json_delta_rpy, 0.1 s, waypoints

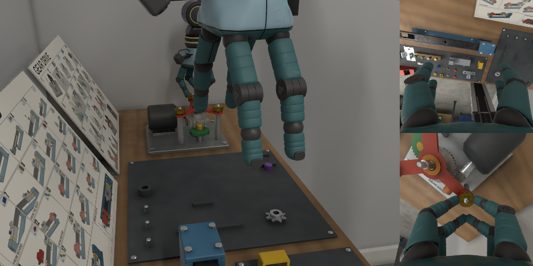R 311 -558 956, 1 0 -100, 62 -79 1, 20, tips 19 -18 130, 19 18 130, -19 5 125, -19 -5 125. L 489 162 1156, 0 0 -100, 0 -100 0, 112, tips 19 66 131, 19 -66 131, -19 -66 131, -19 66 131. Base. Camera 627 473 1286, -28 -88 -39, -95 31 -2

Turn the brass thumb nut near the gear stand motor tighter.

{"right": {"position": {"x": -0.8, "y": 1.3, "z": 1.0}, "rotation": {"roll": 0.1, "pitch": 0.1, "yaw": -4.5}, "grip": 0.05, "thumb": {"thumb_x": -0.1, "thumb_y": 27.0, "thumb_z": -14.3}, "index": {"index_x": -1.0, "index_y": -40.9, "index_z": -28.9}, "middle": {"middle_x": 0.0, "middle_y": -24.7, "middle_z": -17.8}, "ring": {"ring_x": 0.0, "ring_y": 24.2, "ring_z": -17.9}}, "left": {"position": {"x": 0.3, "y": 0.5, "z": -0.2}, "rotation": {"roll": -0.1, "pitch": 0.0, "yaw": 0.0}}, "base": {"forward": 0.2, "left": 0.1, "turn_left": 0.0}}
